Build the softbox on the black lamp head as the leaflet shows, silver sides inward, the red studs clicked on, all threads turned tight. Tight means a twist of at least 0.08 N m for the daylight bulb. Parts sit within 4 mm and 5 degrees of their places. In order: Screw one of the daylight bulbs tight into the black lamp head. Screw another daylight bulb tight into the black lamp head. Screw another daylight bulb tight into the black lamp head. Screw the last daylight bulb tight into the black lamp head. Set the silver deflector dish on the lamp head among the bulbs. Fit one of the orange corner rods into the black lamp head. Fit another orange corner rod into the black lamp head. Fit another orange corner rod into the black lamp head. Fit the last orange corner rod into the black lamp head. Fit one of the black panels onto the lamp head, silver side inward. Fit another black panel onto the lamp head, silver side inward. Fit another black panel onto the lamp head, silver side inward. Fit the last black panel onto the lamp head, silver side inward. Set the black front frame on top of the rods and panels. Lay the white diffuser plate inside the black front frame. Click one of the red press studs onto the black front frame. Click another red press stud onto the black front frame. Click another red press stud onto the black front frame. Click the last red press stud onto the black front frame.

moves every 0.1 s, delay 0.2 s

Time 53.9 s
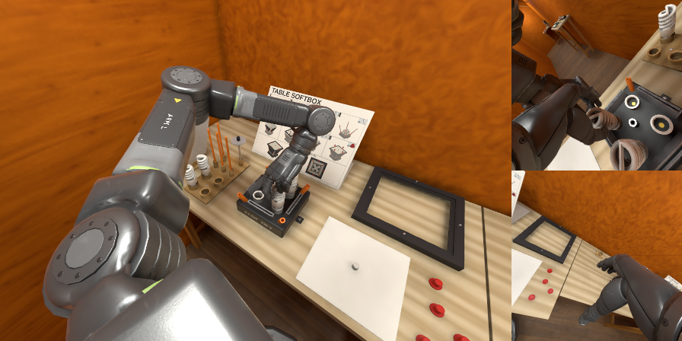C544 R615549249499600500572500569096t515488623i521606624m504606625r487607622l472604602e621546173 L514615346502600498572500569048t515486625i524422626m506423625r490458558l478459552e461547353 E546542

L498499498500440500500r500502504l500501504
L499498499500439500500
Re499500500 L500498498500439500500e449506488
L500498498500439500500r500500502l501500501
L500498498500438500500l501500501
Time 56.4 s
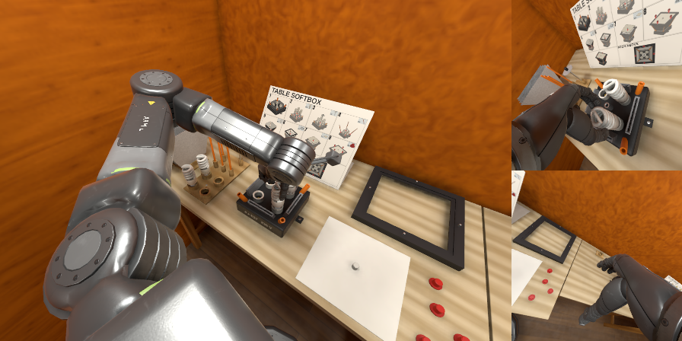C544 R615549249499600500572500569096t515488623i521606624m504606625r487607622l472604602e621546173 L515613346500600500521500402049t515486625i524421626m506422625r490460566l479461559e449547351 E546542

Lt500499500i500501500
L500499500500501500500t500495500i500505500m500505500
L500499500500502500500
L500499499500503500500t500495500i500506500
L499500499500504500500t500501500i500506500m500505500
L499500500500504500500t500501500i500506500
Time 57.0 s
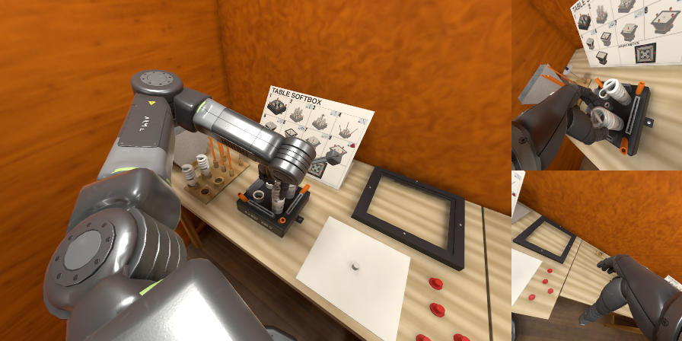C544 R615549249499600500572500569096t515488623i521606624m504606625r487607622l472604602e621546173 L515613346500600500519500402041t515482625i524426626m506426625r490460566l479461559e449547351 E546542

L499499500500503500500i500506500m500505500
L500499500500503500500i499501500m500505500
L500499499500506500500m500505500
L500499499500517500500t500493499i499505499m500502499e484499495
L500500499500530500500t500486498i499509498m500504498r500500497l500500498
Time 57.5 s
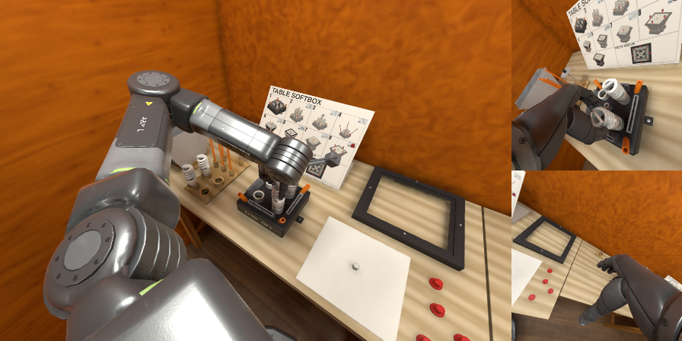C544 R615549249499600500572500569096t515488623i521606624m504606625r487607622l472604602e622546173 L515613346500600500513500401038t515483625i524430626m506431625r490460566l479461559e447548351 E546542

L500500499500545500500t501481496i499512497m500507497
L500499498500553499500t501484497i499510498r500500497l501500497
L500499498500554499500t502483496i499511497r500500497
L500499498500552499500t502484497r500500497l501499498
L499499498500549500500m499508497r500500497l500500498
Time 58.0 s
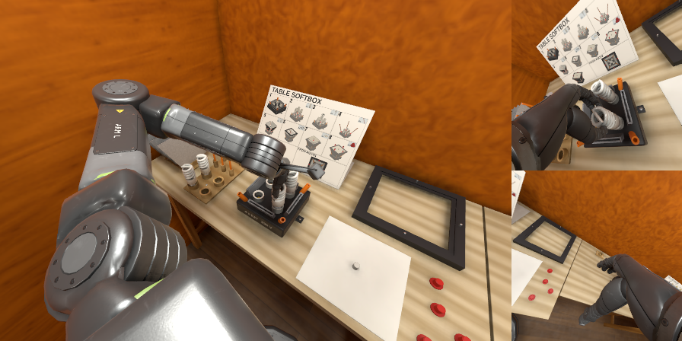C544 R615548249499600500572500569096t515488623i521606624m504606625r487607622l472604602e622546173 L515613346500600500450500413034t515480624i524430626m506431625r490460563l479461557e424553342 E546542

L499499498500546500500r500500497l500500498
L499499498499543500500
L499499498499542500500t502486497i498513497m500509497r500499497l500499498
L499499498499542500500e504495503
L499499498499543500500
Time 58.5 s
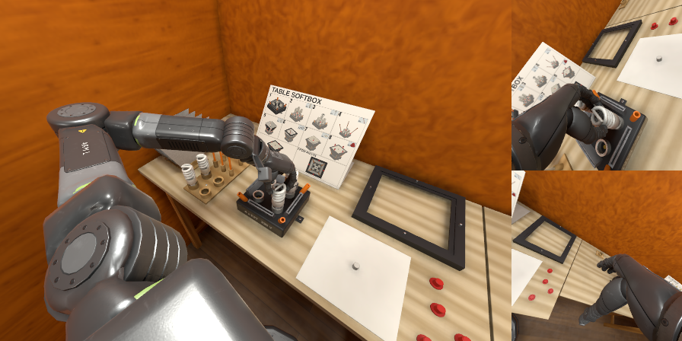C544 R615548249499600500572501569096t515488623i521606624m504606625r487607622l472604602e621546173 L515613346499600500402499482034t515479624i524429626m506431625r491460558l479460554e414556335 E546542

L498499498499545500500r499499499l500499498
L498499498499548500500
L498499498499552500500
L498499498499556501500r500498499e542492523
L497499499499559501500
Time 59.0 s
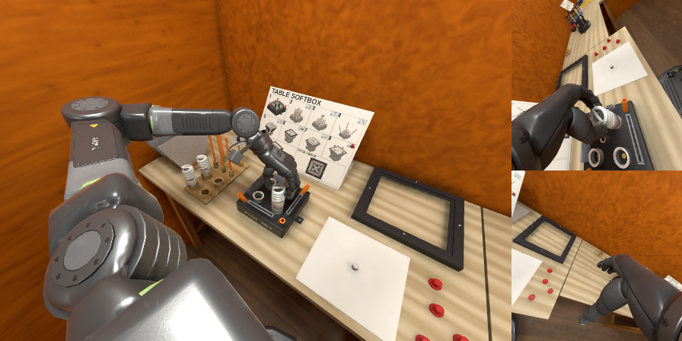C544 R615549249499600500572501569096t515488623i521606624m504606625r487607622l472604602e621547173 L515614346500600501413500550034t515479624i523429626m506431625r490458557l478459551e424554342 E546542

L497499499500560501500e551490520
L497499499500560501500
L497499500500560501500
L497499500500560501500e549491509
L497499500500560502500
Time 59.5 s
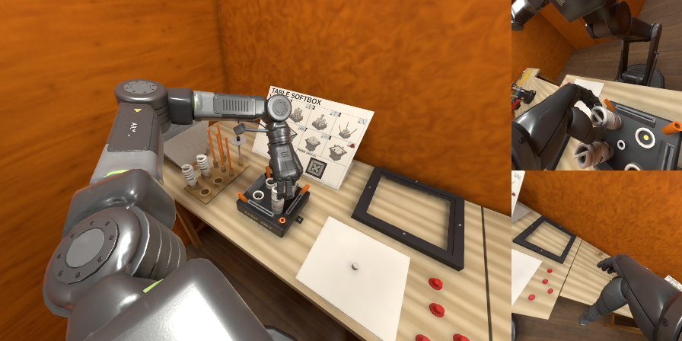C544 R615549249499600500572500569096t515488623i521606624m504606625r487607622l472604602e621547173 L515614345501600501495499600034t515480624i523430626m506431625r490457556l478458551e447551351 E546542

L497499501501554502500e538489503
L498499501500547502500
L498498502500532501500
L498498501500516501500
hold
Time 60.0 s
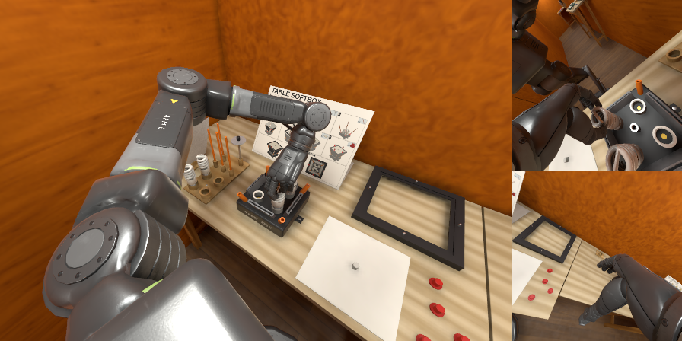C544 R615549249499600500572500569096t515488623i521606624m504606625r487607622l472604602e621546173 L515614345500600499578500562034t515480624i523430626m506431625r490457556l478458551e464547353 E546542

hold
Lt503483497i499511497m500507498
Lt502488498i499508498m500505498
L499499501501501500500t501497500i500502500m500501500
L499499501501502500500t500501500i500499500m500499500
L499498501500503500500t500501500i500499500m500499500
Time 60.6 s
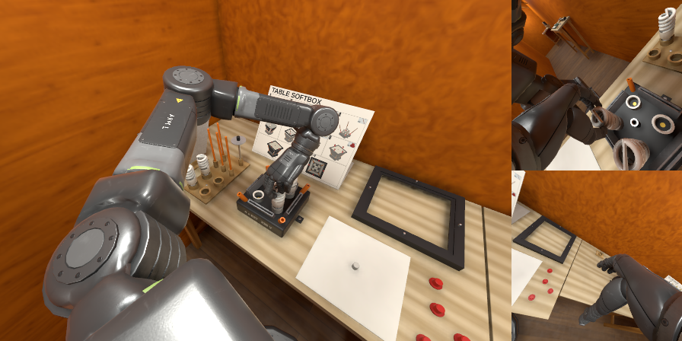C544 R615549249499600500572500569096t515488623i521606624m504606625r487607622l472604602e621546173 L515614345501600500582500558036t514481624i523430626m506431625r490457556l478458551e464547353 E546542

L499499501500503501500t500502500i500498500m500498500
L499499501500503501500t500502500i500498500m500498500
L499499500500499500500t501506500i500492500m500492500r500501502l500501501
L499499499500485500500t501504500m500492500r500502504l500501503
L499499499500468500500t501501500r500503505l500501503e485501500
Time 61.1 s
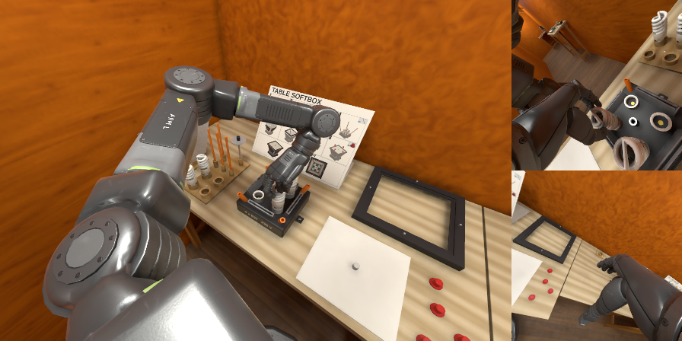C544 R615549249499600500572501569096t515488623i521606624m504606625r487607622l472604602e621546173 L514614346500600500583500555043t514484624i523426626m506427625r490457556l478459551e465547353 E546542

L499499499501453500500i500499499m501498500r500501506l501501506
L500499499500444500500l500500504
L499499499500440500500r500500504l500500503e458506496
L499499500500439500500l500500502
L499499500500439499500r500500502e448505489
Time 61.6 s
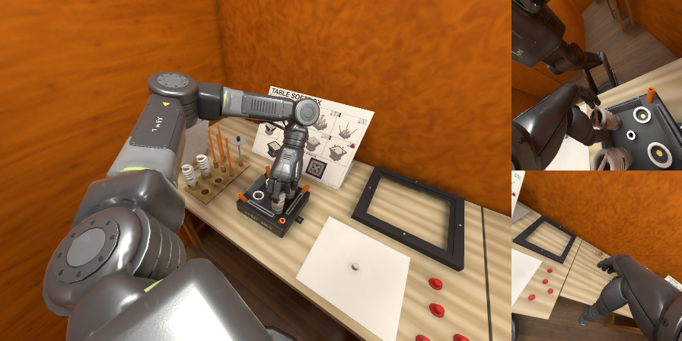C544 R615549249499600500572501569096t515488623i521606624m504606625r487607622l472604602e621547173 L515614345500600500520500598049t515485624i523421625m507421625r490459564l478460557e452549352 E546542

L500499499500439499500r500500501
L500498499500439499500r500500501
L500498499500440499500l501501501
L500498499500445499500
L500499499500450499500
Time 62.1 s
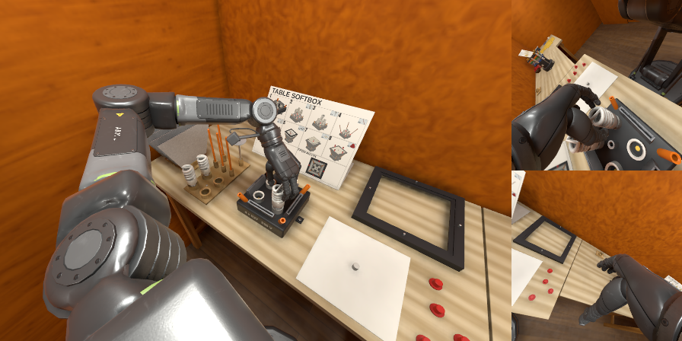C544 R615549249499600500572500569096t515488623i521606624m504606625r487607622l472604602e622547173 L515614346499600500425499566049t515485624i523421625m507421625r490460566l478460559e427553344 E546542

L501499499500454500500
L501499499500456500500
L501499500500458500500
L500499500500459500500
L500499500500458500500
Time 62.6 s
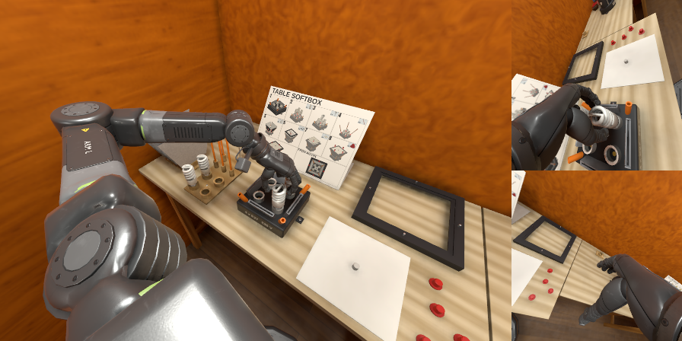C544 R615549249499600500572500569096t515488623i521606624m504606625r487607622l472604602e622547173 L515614346500600500401500486049t515485624i523421625m507421625r490460566l479461560e415557336 E546542

L500499500500457500500
L501499501500455500500e518493514
L501499501500452500500
L501499501501449500500
L501500500500444500500e559485530
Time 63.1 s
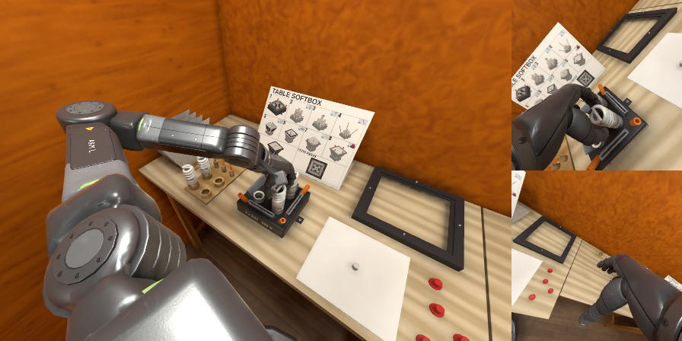C544 R615549249500600500572500569096t515488623i521606624m504606625r487607622l472604602e622547173 L515615346500600499439499421049t515485624i523421625m507421625r490460566l479461560e421555340 E546542

L501499500500442500500e568482528
L500499501501448501500
L499500500501460502500
L499500500500477501500
hold
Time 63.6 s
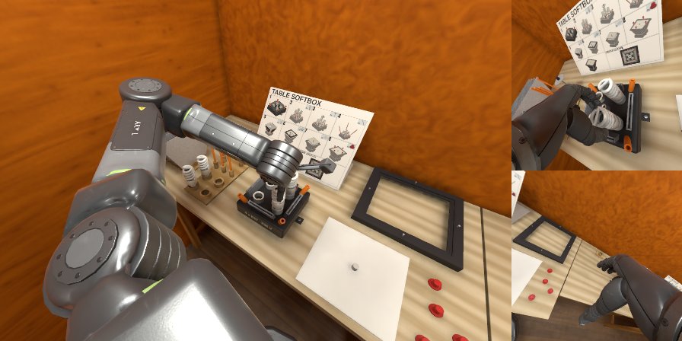C544 R615550249499600500572500569096t515488623i521606624m504606625r487607622l472604602e621547173 L515615346500600501517501401049t515485624i523421625m507421625r490460566l479461560e447550351 E546542

hold
hold
L500499499500501501500t500499500i500501500m500501500
L500499499500503500500t500495500i500504500m500505500
L500499500500503500500
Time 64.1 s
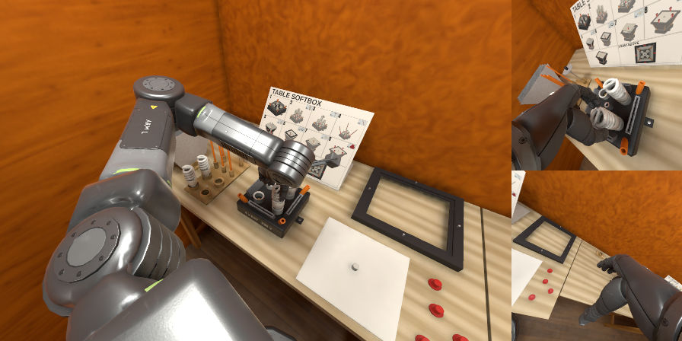C544 R615550249500600500572500569096t515488623i521606624m504606625r487607622l472604602e622547173 L515615346500600500520500402049t515485624i523421625m507421625r490460566l479461560e450550352 E546542

L499500500500503500500t500495500i500504500m500505500
L499499500500503500500t500496500i500504500m500505500
L499499500500504500500t500501500i500504500m500505500
L500499500500504500500i500504500m500505500
L500500500500506500500i500504500m500505500
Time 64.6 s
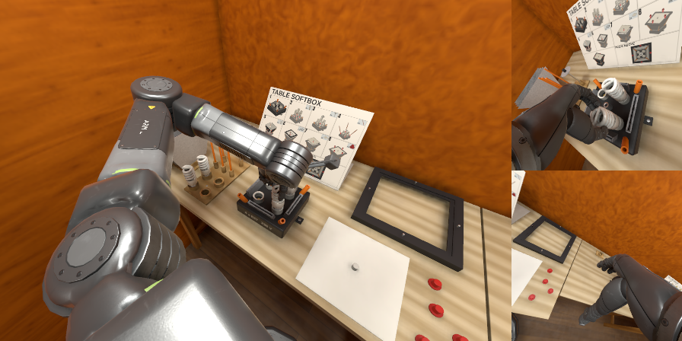C544 R615550249499600500572500569096t515488623i521606624m504606625r487607622l472604602e622547173 L515615346500600500513500401038t516482625i523428625m507429625r490460566l479461560e448550351 E546542

Re500501500 L500500499500516500500t500499500i500499500m500501500e483498496
L500500499500530500500t500492499i500502500m500503499r500500499l500500499
L500500499499544500500t500485498i500505499m500505498r500500497l500500498
L500499499499553500500t501482497i499508499m499508497l501500497
L499499499500554499500m499509497r500500497
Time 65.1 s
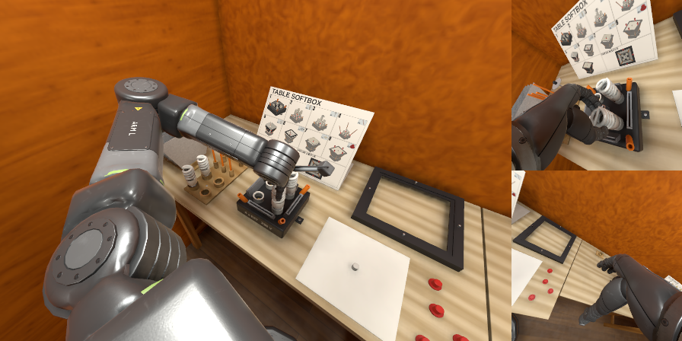C544 R615549249499600500572500569096t515488623i521606624m504606625r487607622l472604602e622547173 L515615346499600499467499406035t515480624i524429625m507431625r490460564l479461558e435551348 E546542

L500499499501553499500t501483496i499509498m500511497r500500497l501499497
L500500499500548500500i499510498r500500497
L500500499500545500500r500500497l500500498
L499500498499543500500r500500497l500500498
L499499498499542500500
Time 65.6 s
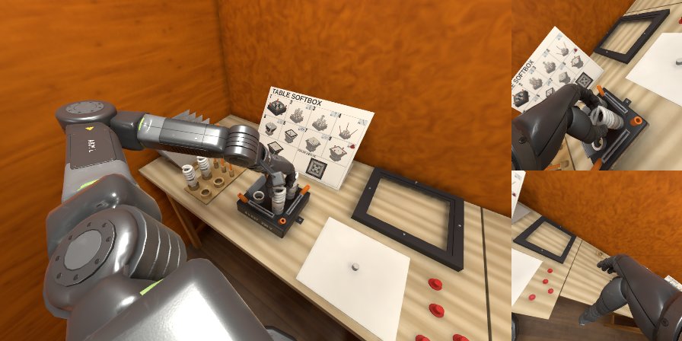C544 R615549249499600500572500569096t515488623i521606624m504606625r487607622l472604602e622547173 L515615346499600500410499456034t516479624i524429625m507430626r490460561l479460555e416556337 E546542

L499499498499542500500r500499497l500499498
L499499498499543500500
L499499498499545500500
L499499498499548500500m499512496r499499499l500499499
L498499498499552501500
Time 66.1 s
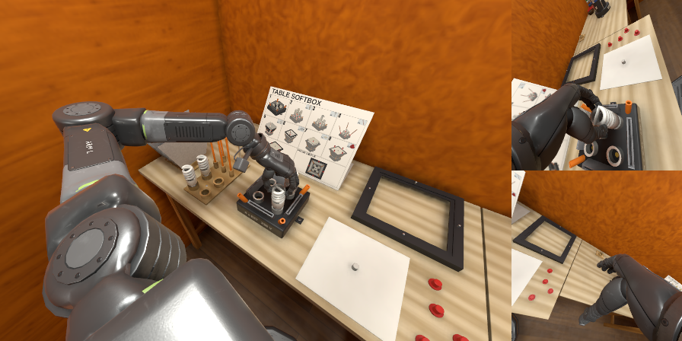C544 R615549249499600500572500569096t515488623i521606624m504606625r487607622l472604602e622547173 L515615346500600501406500535034t516478624i524429626m507430626r491459557l479460552e418556339 E546542

L498499498499556501500
L498499498499559501500t500485497r500499499l500499499
L498499498500560501500e553484521
L497499499500560501500
L497499499500560501500e553486513
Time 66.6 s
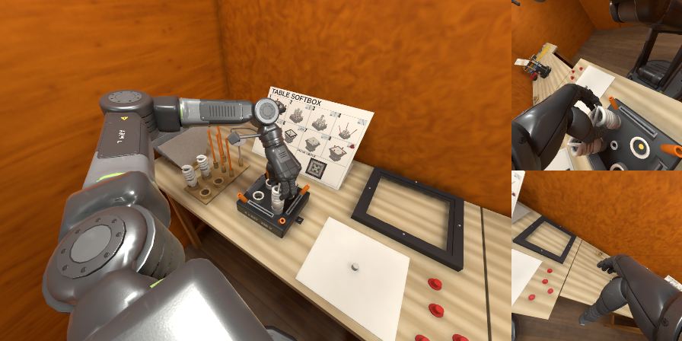C544 R615550249499600500572500569096t515488623i521606624m504606625r487607622l472604602e621547173 L515615346501600500465500594034t514479624i524429625m506431626r490458556l478458551e438553349 E546542

L497499500500560502500
L497499500501560502500t503483496r500499500
L498499500500554501500e537496503
L498499500500547501500
L497499501500532501500
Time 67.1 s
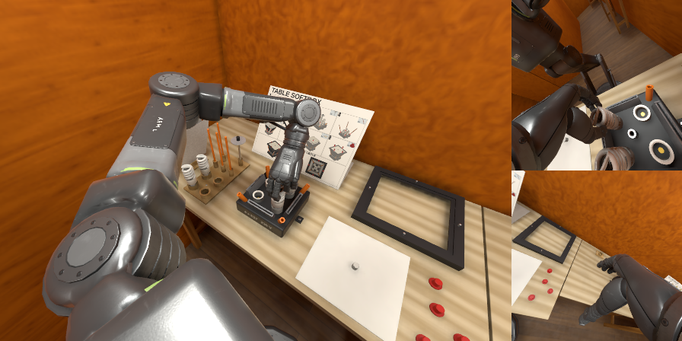C544 R615549249499600500572500569096t515488623i521606624m504606625r487607622l472604602e621547173 L515615345501600499566500575034t516480624i523430625m505432626r490457556l478458551e460549353 E546542

L497499501501516501500
Lt495482496m501508497
hold
Lt492482496
hold
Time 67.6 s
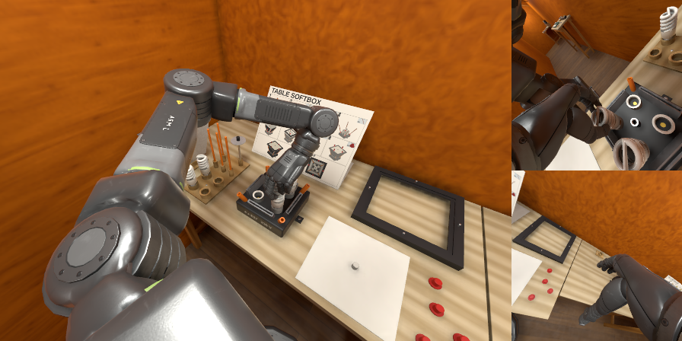C544 R615549249499600500572500569096t515488623i521606624m504606625r487607622l472604602e621547173 L515615345500600500580500560033t520480624i523430625m505433625r490457556l478458551e464548353 E546542

Lt491482496m502507497
L497499502500501500500
Lt490482496
hold
Lt493488497i500506498m501505498
L497499502500499500500t498496500i500502500m500502500
Lt500501500i500499500m500499500
L497499502501499500500t500501500i500499500m500499500
Lt501502500i500498500m500499500
